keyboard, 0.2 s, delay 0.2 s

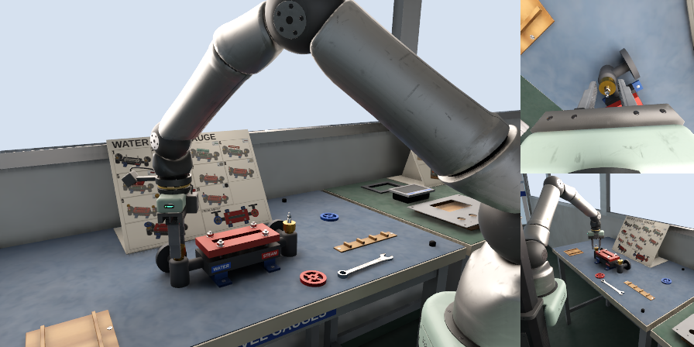R -171 330 709, 0 100 0, -4 0 100, 39. Camera 1262, 0 24 97, 100 0 0

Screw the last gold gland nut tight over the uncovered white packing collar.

> f1 q5 x1
